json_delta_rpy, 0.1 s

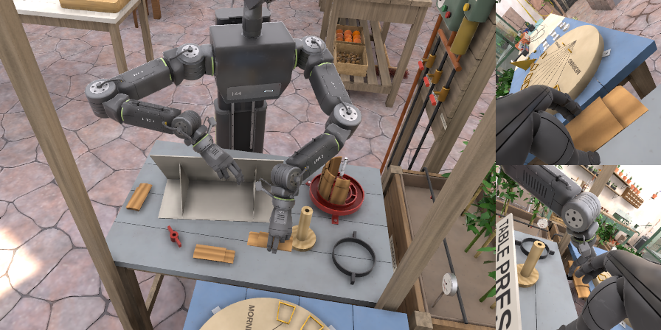R 452 -141 1016, 6 28 -96, 81 55 22, 69, tips 13 -1 105, 20 81 106, 5 80 105, -8 33 56, -18 32 50. L 631 -44 903, 0 0 -100, -93 36 0, 42, tips 13 -12 104, 20 -67 105, 6 -67 105, -8 -35 47, -18 -35 43. Base. Camera 1250 -279 1837, -70 17 -69, 20 98 3

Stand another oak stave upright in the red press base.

{"right": {"position": {"x": -0.4, "y": -0.9, "z": 0.0}}, "left": {"position": {"x": -0.5, "y": -0.7, "z": 0.3}, "grip": 0.34}, "base": {"forward": 1.9, "left": 2.0, "turn_left": 0.4}}
